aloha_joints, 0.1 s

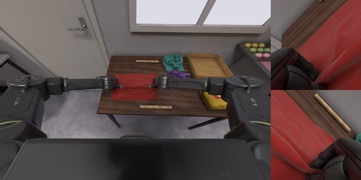R joints 70 42 -105 100 26 -54 85, 532 -149 772, 1 1 -100, 100 5 1, 0, tips 13 31 104, 18 42 105, 4 43 105, -10 39 102, -23 40 92. L joints 70 41 -106 102 26 -57 87, 526 150 772, 0 0 -100, -100 2 0, 0, tips 13 -31 104, 18 -42 105, 4 -42 105, -11 -38 103, -24 -40 92. Torso joints 713. Base. Head 0 58. Camera 123 0 1368, 53 0 -85, 0 -100 0
[1.226, 0.724, -1.852, 1.773, 0.458, -0.990, 1.518, 0.00, 0.013, -0.031, 0.104, 0.018, -0.042, 0.105, 0.004, -0.042, 0.105, -0.011, -0.038, 0.103, -0.024, -0.040, 0.092, 1.217, 0.726, -1.835, 1.751, 0.462, -0.946, 1.478, 0.00, 0.013, 0.031, 0.104, 0.018, 0.042, 0.105, 0.004, 0.043, 0.105, -0.010, 0.039, 0.102, -0.023, 0.040, 0.092, 0.713, 0.000, 0.000, 0.000, 0.002, 1.011]

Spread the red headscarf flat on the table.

[1.252, 0.742, -1.842, 1.812, 0.487, -1.015, 1.502, 0.00, 0.014, -0.044, 0.099, 0.017, -0.033, 0.101, 0.004, -0.038, 0.103, -0.011, -0.038, 0.103, -0.024, -0.040, 0.092, 1.251, 0.744, -1.826, 1.793, 0.500, -0.979, 1.455, 0.00, 0.014, 0.044, 0.099, 0.017, 0.035, 0.102, 0.004, 0.040, 0.103, -0.010, 0.038, 0.102, -0.023, 0.040, 0.092, 0.713, 0.000, 0.000, 0.000, 0.003, 1.010]
